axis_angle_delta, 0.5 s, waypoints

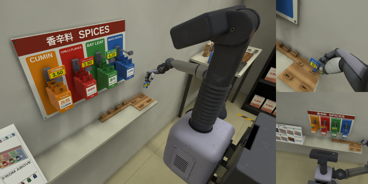R 547 -379 927, 0 47 -88, 100 0 0, 1, tips 13 33 105, 18 47 105, 3 46 105, -10 44 102. Base. Camera -29 380 1522, 53 -61 -58, -73 -68 4

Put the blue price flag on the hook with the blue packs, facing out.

position: -7.0 2.7 13.2; rotation: 0.06 -0.25 0.97 1.7; thumb: 0.1 0.6 -0.2; index: 0.0 -0.3 -0.1; middle: 0.0 -0.1 0.0; ring: -0.1 0.0 0.0
base: 0.0 0.0 0.0
